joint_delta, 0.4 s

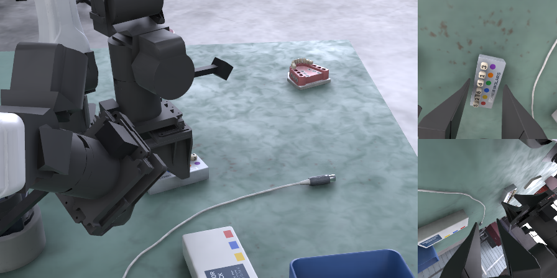R joints 74 -46 156 19 105 45, 142 -60 944, 45 66 -60, -51 74 44, 30. L joints 59 -6 132 54 92 -100, 220 123 890, 3 1 -100, 35 -94 0, 54. Camera 195 -675 1359, 8 87 -48, 99 -11 -3

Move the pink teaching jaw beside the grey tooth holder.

L466482457555501542521
